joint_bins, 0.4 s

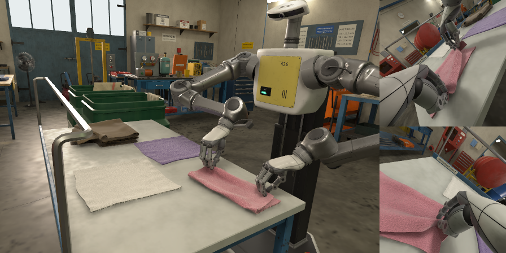R joints 66 23 -90 119 27 -97 111, 510 66 850, 0 0 -100, 100 1 0, 0, tips 18 49 132, 27 63 136, 7 63 135, -11 56 131. L joints 20 82 -74 134 -19 -36 86, 429 265 817, 17 -9 -98, -87 44 -20, 2, tips 19 -49 128, 24 -66 133, 7 -68 132, -11 -72 131. Torso joints 718. Base. Camera 1075 747 1236, -53 -80 -26, -84 54 4

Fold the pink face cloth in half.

128 128 128 128 128 128 128 0 128 128 128 128 128 128 128 128 128 128 128 128 121 124 134 122 116 133 133 0 127 134 132 128 127 129 128 130 129 128 132 128 128 128 128 128
